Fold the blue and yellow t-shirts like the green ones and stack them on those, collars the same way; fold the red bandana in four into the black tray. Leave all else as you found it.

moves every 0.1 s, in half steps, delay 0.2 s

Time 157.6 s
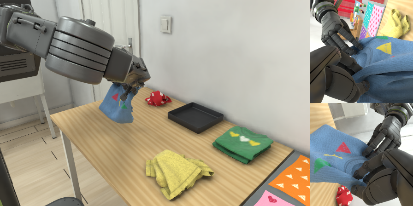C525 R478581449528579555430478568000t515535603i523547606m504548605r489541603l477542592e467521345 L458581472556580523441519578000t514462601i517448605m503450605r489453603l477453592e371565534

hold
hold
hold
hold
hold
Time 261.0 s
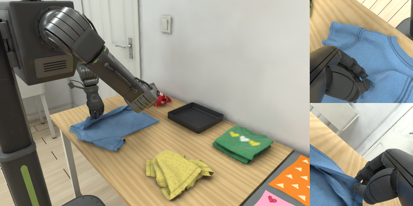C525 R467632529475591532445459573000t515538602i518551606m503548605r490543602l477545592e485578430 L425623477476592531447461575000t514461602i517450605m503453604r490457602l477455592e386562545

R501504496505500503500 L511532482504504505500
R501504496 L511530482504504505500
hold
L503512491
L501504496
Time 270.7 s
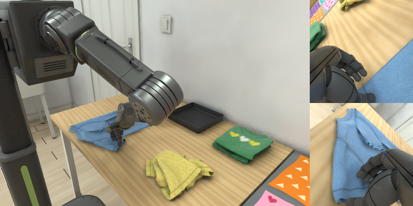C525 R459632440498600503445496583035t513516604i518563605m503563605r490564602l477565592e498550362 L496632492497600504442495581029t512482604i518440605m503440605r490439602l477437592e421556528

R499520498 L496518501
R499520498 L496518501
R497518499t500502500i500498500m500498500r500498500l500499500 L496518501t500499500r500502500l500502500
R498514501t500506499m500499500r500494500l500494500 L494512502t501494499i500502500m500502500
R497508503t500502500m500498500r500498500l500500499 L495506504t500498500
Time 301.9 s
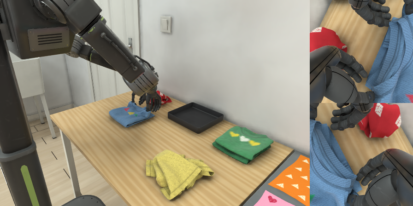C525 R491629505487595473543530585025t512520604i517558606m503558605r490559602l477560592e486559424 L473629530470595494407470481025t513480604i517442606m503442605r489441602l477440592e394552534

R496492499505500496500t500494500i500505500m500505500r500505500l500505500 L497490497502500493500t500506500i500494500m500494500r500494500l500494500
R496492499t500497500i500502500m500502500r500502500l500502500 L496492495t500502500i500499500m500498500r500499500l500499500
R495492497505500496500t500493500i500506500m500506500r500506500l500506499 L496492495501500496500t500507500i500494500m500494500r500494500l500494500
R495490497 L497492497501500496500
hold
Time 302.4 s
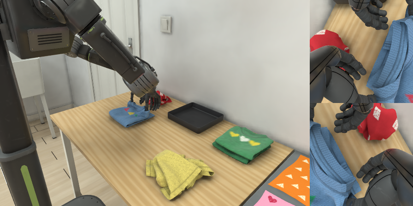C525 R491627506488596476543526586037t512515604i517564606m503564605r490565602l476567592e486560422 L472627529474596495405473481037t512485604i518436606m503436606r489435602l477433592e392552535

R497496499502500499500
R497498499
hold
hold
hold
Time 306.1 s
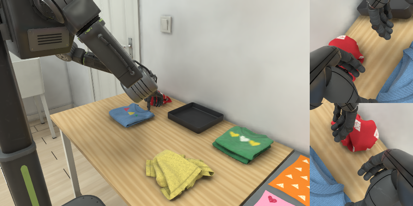C525 R494626510490600499551506586049t512509604i517570606m503570605r489571602l477572591e485562417 L477626531497599490406494468048t512491604i518430606m503430605r489430602l477427592e385557532

R479508488482498510500 L485508478493502519500t500502500i500498500r500498500e520492502
R484512488l500500501 L488512481
R489516491l500501500 L490516486496500508500
R492520494 L493520492
R494522495498500501500 L496522495
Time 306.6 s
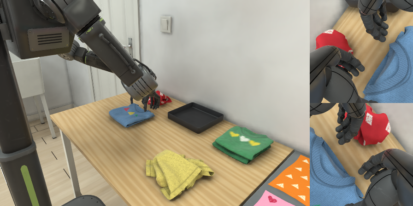C525 R490628508484598489549518585053t512507604i517572606m503572605r489573602l477573592e485561419 L474628527486598487407482469053t512494604i518428606m503428605r489427602l477425592e388556533

R495524497 L497522497
R497524497 L497524497
R497524497 L497524497
R499522496 L497522497
R499516498 L497516499
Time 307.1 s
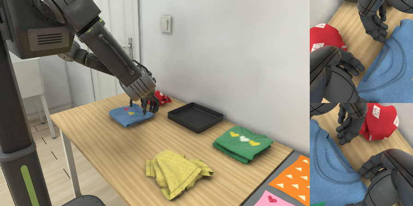C525 R489633507483598487549520585053t512506604i517572606m503572605r489573602l477575592e484562420 L473633526484598485407480469053t512494604i518428606m503428605r489427602l477425592e389557531

hold
hold
hold
L499500498
hold
hold
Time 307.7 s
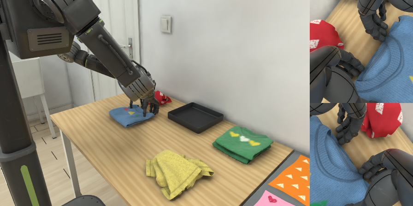C525 R489635507483598487549519585053t512506604i518572605m503572605r489573602l477575592e483563421 L473635526484598485407480469053t512494604i518428606m503428605r489427602l477425592e390558530

Ri500501499
Rt500502500i500498500m500498500r500498500l500498500 Lt500497500i500502500m500502500r500502500l500502500
R497502497498500501500t501510500i500496500r500494500l500494500 L497500497501500502500t500493500r500506500l500506500
R496502495t501520498i500490500m500495500 L495502497t501481498i500509499m500505499
R496502493497500503500t502530494i500484499m500492499r500494500l500495500 L492502496499502504500t502471494i500515498m500508498r500505500l500504500
R495502491497500503500t502528492i500483498m501489499r500494500l500495500 L492502496t502471492i500517497m500510498r500505500l500504500
R495502491495500504500i500486497m501489498r500492500l500492500 L492500496499500504500t502479494i500514498m500511499r500507500l500507500
Rt500507498i500492498m500492499r500492500l499493500 L492500496499500504500t501493498i500508499m500509500r500509500l500509500
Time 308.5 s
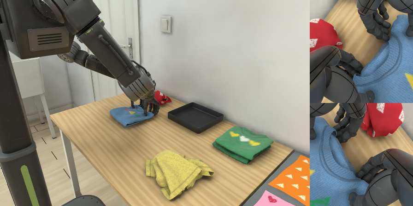C525 R488636506483598486549520585022t514529602i518561605m503566605r489566603l477568592e483563421 L473636526483597485407479470024t513473602i518439604m503434604r489433602l477432592e390558530

R496500493494500502500t499498501i500497499m500497500r500495500l500496500 L492500496497500505500t499502502i500503500r500509500l500509500
R496500493t498489504i500501501m500500501r500499500 L492500496497500505500t499505503i500501500r500507500
R496500493496500501500t498484505i500503502m500502502l500501500 L492500496t499507503i500500501m500501500r500503500l500502500
R496502493497498503500t498489504i500501501m500500501r500499500l500498500 L492500496499500504500t498513504i500498501m500500501r500499500l500499500
R495502491497498503500t500499501r500495500l500495500 L493500498499500504500t498514504i500497502
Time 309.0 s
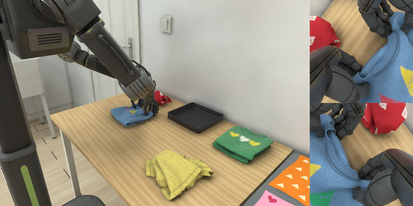C525 R488636505481597484548524584014t514531601i518556604m504558604r489559603l477560592e483562421 L471636525480597484408476470008t514465601i518446604m503444604r489445603l477443592e390557530

R495502491497500503500t501512497i499495498m500497499 L493502498499502504500t499508503i500499501r500501500l500501500
R495502491494500502500t502522492i499489497m500495498 L493502498499502504500t500498500i500501500r500505500l500504500
R495502491t503526489i499486496m500493498 L492502496499500504500t502483495i499509498m500504499l500505500
R496502493496500501500t502520491r500498500l500499500 L491502497497500505500t503473489i499514495m500507498r500504499l500504500
R496502493497500503500i500489497m500495499l500498500 Lt503474488i499514495m500508497
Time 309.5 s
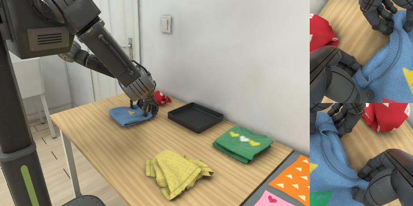C525 R487636504479596481548527584007t514535601i517553604m504555604r489554603l477556592e483562421 L470636525477596484408473471018t513475604i518444605m503444605r489446603l476444592e390557530

R496502495497500503500t502515493i500487496m500495499r500497500l500497500 L495500497499500504500i500512496r500502500l500502500
R499502496495500504500t502516492m500494498 L496500499499500504500t502483492
Ri499486495r500497499l500498500 L497500499499500504500r500502500l500502500
R499502498494498502500t501517491m500494498l500498500 Lt501483491i499514495m501506498
L499500498499500503500t501482491i499515495m501507498r500502500l500502500
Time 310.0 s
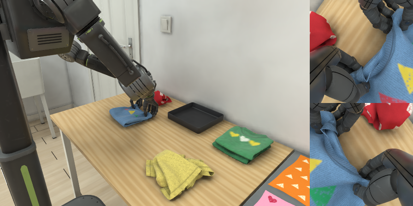C525 R487636503478595479547529583003t515538601i518553605m503553604r489552603l477553592e483562421 L469636525475595483409470471003t514463601i518448605m503448604r489450602l476448592e390557530

Rr500498500
Ri500485495
Rt502517491m500494498 Li498516494m500508497r500501500l501501500
Lt501481490r500501500
Rt502518491l500499500
Rm501494498r500498499 Lr500501500l500501500
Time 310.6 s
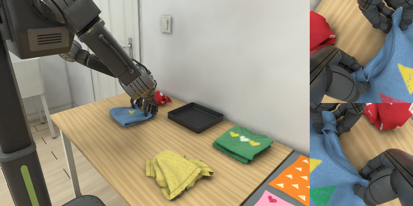C525 R487636503477595477546531583002t514538601i517553605m503553604r489550603l477551592e483562423 L469636525473595482410469471002t515463601i518448605m504448604r489452602l477451592e391557530

Ri500485495
R499502496500502500500
R498496494504502499500m500493498 L497492499501500497500
R496488493507502496500i499484494l500499500 L495484497502500493500
R496480493509500495500t501519490r500498500 L495478497503500491500
R494474494511500495500e511498476 L492474496505500488500
R493468492513502494500e514498471 L492468494504500486500
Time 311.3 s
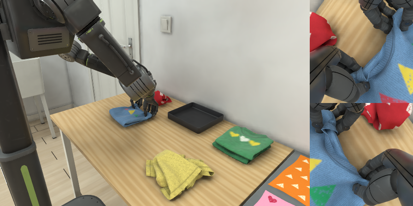C525 R487635503478595479547529583002t515538601i518553605m503552605r489549602l477550592e483562421 L469635525475595483409470471002t514462601i517447605m504448604r489453602l477452592e390557530

R491464490512502492500m501493497 L487464491506498486500
R488460487512502492500r501498500 L484460490506498486500
R485456486512500492500i499483494 L482456491506498486500
R487456485514500491500 L484454488504498486500
R487454485515502493500 L482456489504500486500
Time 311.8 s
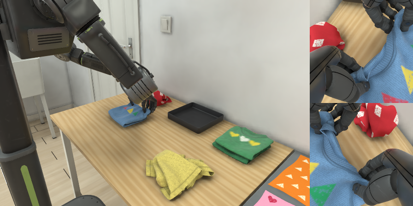C525 R485629502483597486549521585002t515538601i518553605m504552605r489549603l477549592e485562415 L468630524483597486407479469002t514462601i517447605m504448605r489453602l477452592e383557533

R487456485515502493500l500499500 L482456489506500486500i500517494e462490514
R487458485513502494500m500492497 L484458490506500486500m500508497
R491470490509500495500 L487468491503498489500
R494482494505500496500 Lt502481490r500501500l500501500
Rt502519490
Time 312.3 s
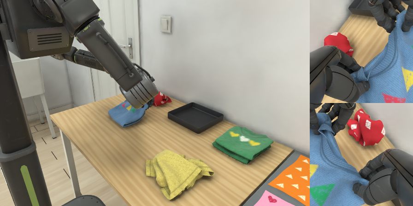C525 R483620499488599496550509586002t515538601i517553605m504552605r490548603l477548592e486562407 L465620522493599490406490468002t514462601i517447606m503448605r489453602l477452592e375555535

hold
Lm501509497
Rr500498499
R497496497 L497496499i500518493
R494484494505500496500 L494484495502500493500
R491472490513502494500t501520490 L491470492505500488500
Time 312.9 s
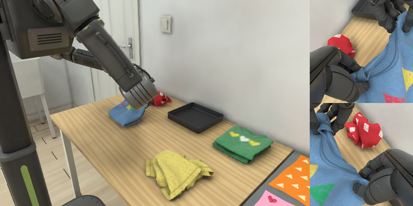C525 R483619499489599498550507586001t515538602i517554606m504552605r490548603l477548592e486563405 L464619522495599489406492468001t514462601i517447606m504448605r489454602l477453592e373555536

R488460487516502491500 L486460490507498483500t502480489
R486456483518502490500i500482493 L485456486509498481500
R486454483520502490500t502520489l500499500 L483454486508498479500
R487454485520502490500m500491496 L485454486508498479500
R488454487519502488500 L486454488508498479500r500501500
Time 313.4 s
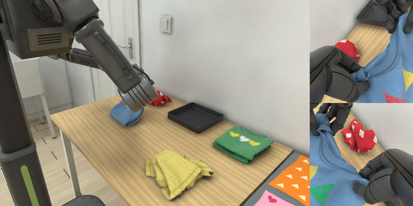C525 R481614498493600505551499586001t515539602i517554606m504552605r490547602l477548592e486563401 L463614521503600493406500467001t514462601i517447606m504449605r489454602l477453592e368555536

R488456487519502488500 L488456487508498479500
R490458488518502490500 L489458491507498481500t502480490
R493460490516502491500 L491458492505500484500
R496462493514502491500e504496484 L494460495505500484500l500501500
R497464497512502492500e505496488 L495462497506500486500
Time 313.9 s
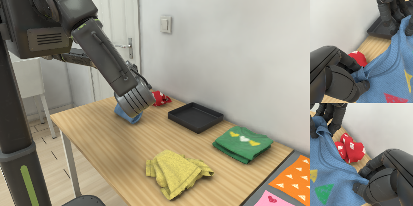C525 R479606496500599516551486585001t515539602i517554606m504552605r490547602l477547592e484563394 L461606519516599497407514466001t514462601i517447606m504448605r489455602l477453592e360555535

R499464498513502494500 L495464497504498486500t502480489i500519493m500510496
R497464497513500494500 L497464499504498486500
R499462496513500494500 L497464499504498486500
R499462496512500492500 L497464497504498486500r500501500
R499462498512502492500 L497462499505500488500l500501500e489492505
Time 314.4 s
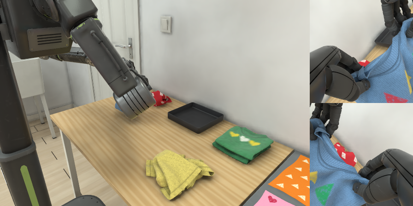C525 R479598495506596526551474582001t515539602i517554606m504552605r490547602l477547592e484563391 L461598518527596501409525466001t515461602i519447606m504448606r489455602l477454592e356554535

R500460500510502493500 L500460500505500488500e492490507
R500460500511502495500 L501458502505500488500
R503458501509502495500 L501458502505498488500
R502458499509500495500 L501458502505498490500
R502460499509500495500 L502460499503498491500
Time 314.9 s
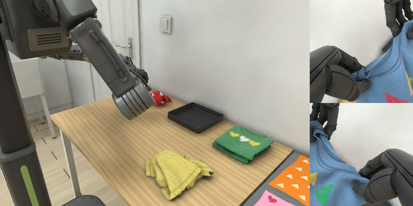C525 R479590496511594533550466579001t515540602i517554606m504552606r490547602l477547592e484563390 L461590519535594504412534467001t515461602i520447606m504448606r489456602l477455592e354553535

R502470499507500496500 L502470499502500493500
hold
hold
hold
hold
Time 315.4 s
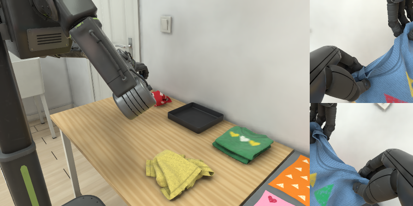C525 R480583496514591538550461577001t515540601i517554606m504552606r490547602l477547592e484562389 L461584519540592506414539467001t515461602i520447606m504448606r489456602l477455592e353552535

L497498499
hold
hold
hold
hold
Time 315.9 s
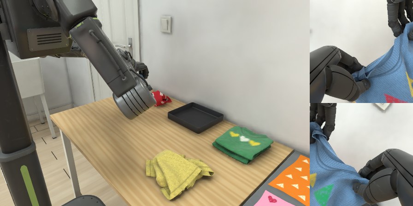C525 R480583496514591538549460577001t515540601i517554606m504552606r490547602l477547592e484562389 L461583519540591506414540467001t515461602i520447606m504448606r489456602l477455592e353552536

hold
hold
B501499500
B503493499
B507483497
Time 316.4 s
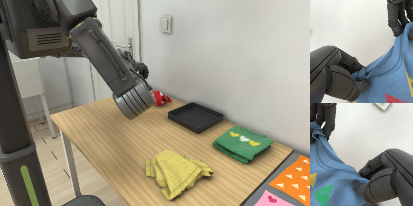C525 R480583496514591538549460577001t515540601i517554606m504552606r490547602l477547592e484562389 L461583519540591506414540467001t515461602i520447606m504448606r489456602l477455592e353552536

B512472494
B516463492
B519454491
B522448490
B525443489
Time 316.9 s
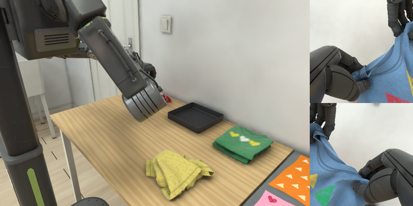C525 R491583490515591538551460577001t515540601i517554606m504552606r490547602l477547592e495562382 L473583513540591505414540468001t515461602i520447606m504448606r489456602l477455592e366552531

B526440489
B526438488
B526439488
B525441488
B523445489
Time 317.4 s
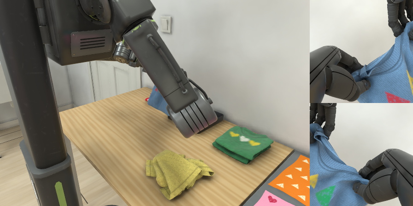C525 R524583472516591537554460574001t515540601i517554606m504552606r490547602l477547592e523562364 L507583496540591504413540472001t516461602i520447606m504448606r489456602l477455592e399552518

B521451490
B518458492
B515466494
B511476496
B506486497
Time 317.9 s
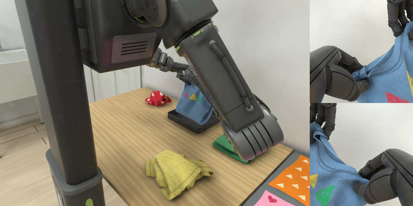C525 R554583453517591537557460572001t515540601i517554606m504552606r490547602l477547592e547562346 L537583477540592502411539475001t516461602i520447606m504448606r489456602l477455592e430552504

hold
hold
hold
hold
hold
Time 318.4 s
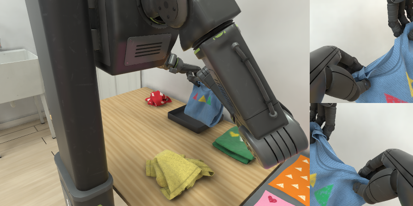C525 R560583448518591537557460572001t515540601i517554606m504552606r490547602l477547592e553562341 L544583473540591502411540476001t516461602i520447606m504448606r489456602l477455592e438552501

hold
hold
hold
hold
hold
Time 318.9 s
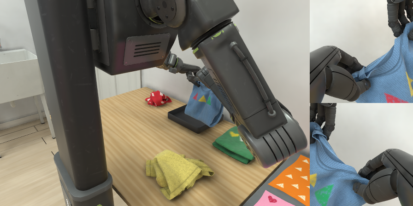C525 R560583448518591537557460572001t515540601i517554606m504552606r490547602l477547592e553562341 L544583473540591502411540476001t516461602i520447606m504448606r489456602l477455592e438552501

hold
R514500483500498500500 L511500482500498500500
R525500467500496500500 L520500464500496500500
R536502453500494500500 L530502449500494500500
R540502446 L535502443500494500500
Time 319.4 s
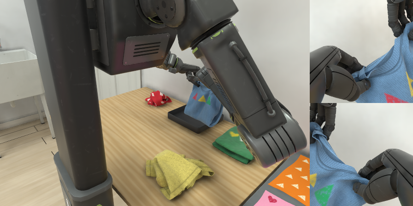C525 R560583448518591537557460572001t515540601i517554606m504552606r490547602l477547592e554562341 L544583473540591502411540476001t516461602i520447606m504448606r489456602l477455592e438553500

R542502445502494499500 L537502443502494499500
R540502446500494500500 L535502443502494499500
R540504448500494500500 L535502443500494500500
R540504448500494500500 L533502444499494498500e553532454
R540504448500494500500 L534502441499494498500
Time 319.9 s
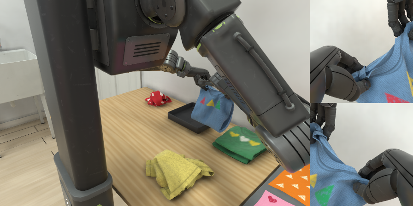C525 R567584440516591537554460574001t515540601i517554606m504552606r490547602l477547592e557554329 L550584464540591503412540473001t516461602i520447606m504448606r489456602l477455592e447561492

R542502447500494500500 L535502443499494498500
R540502446500494500500 L535502443500494500500
R540502446500494500500e514440456 L533502444500492500500
R538502448499494498500e510442459 L533502444
R537504451500494500500e510444464 L532502446499494498500
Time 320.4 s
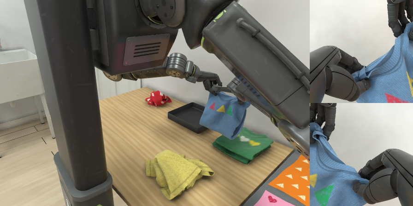C525 R576585428514591538551460576001t515540601i517554606m504552606r490547602l477547592e560544319 L558585452540591505414540469001t516461602i520447606m504448606r489456602l477455592e457567483

R536506455500494500500 L529504451501494497500
R531506459500494500500 L524506457499494498500
R523508468 L518508465
R516512476 L513510475500496500500
R510514484 L508514485
